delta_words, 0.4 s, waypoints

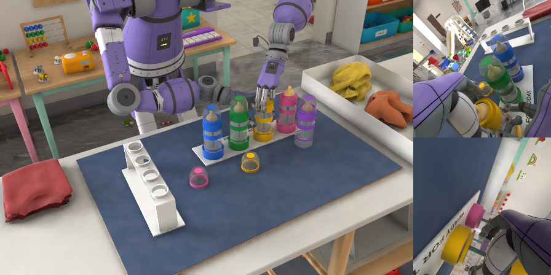R 154 767 1152, 48 27 -84, 87 -1 49, 53, tips 15 14 124, 23 82 125, 6 82 125, -10 40 64. L 159 696 1144, -1 100 0, 38 0 93, 52, tips 15 -12 124, 24 -79 125, 6 -78 125, -10 -43 56. Base. Camera 841, -2 58 81, 100 4 0

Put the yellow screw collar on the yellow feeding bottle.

R right 1 away 1 tipaway 0 open 9t499495500i500503500m500504500r500500502 L down 3 tipright 1 close 15t501486499i500505500m500508499r500500500 B500500500
